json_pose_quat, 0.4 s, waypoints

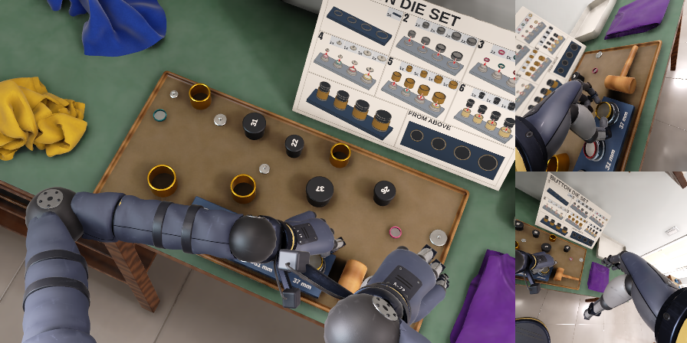R 433 5 396, 0 0 -100, 100 0 0, 96, tips 15 -12 123, 21 106 124, 4 106 125, -13 107 122, -28 104 102. L 508 155 45, 0 0 -100, -91 42 0, 19, tips 17 -23 107, 17 -69 109, 6 -45 64, -10 -42 57, -22 -41 52. Camera 147 -38 1321, 31 27 -91, 65 -76 0
{"right": {"position": [0.433, 0.005, 0.396], "rotation": [0.000, -0.707, -0.707, 0.000], "gripper": 0.096, "thumb": [0.015, -0.012, 0.123], "index": [0.021, 0.106, 0.124], "middle": [0.004, 0.106, 0.125], "ring": [-0.013, 0.107, 0.122], "little": [-0.028, 0.104, 0.102]}, "left": {"position": [0.508, 0.155, 0.045], "rotation": [0.000, 0.537, -0.843, 0.000], "gripper": 0.019, "thumb": [0.017, -0.023, 0.107], "index": [0.017, -0.069, 0.109], "middle": [0.006, -0.045, 0.064], "ring": [-0.010, -0.042, 0.057], "little": [-0.022, -0.041, 0.052]}}

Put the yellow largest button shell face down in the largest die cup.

{"left": {"position": [0.507, 0.157, 0.038], "rotation": [0.001, 0.537, -0.844, 0.000], "gripper": 0.004, "thumb": [0.016, -0.025, 0.105], "index": [0.018, -0.063, 0.107], "ring": [-0.011, -0.042, 0.057], "little": [-0.021, -0.041, 0.052]}}
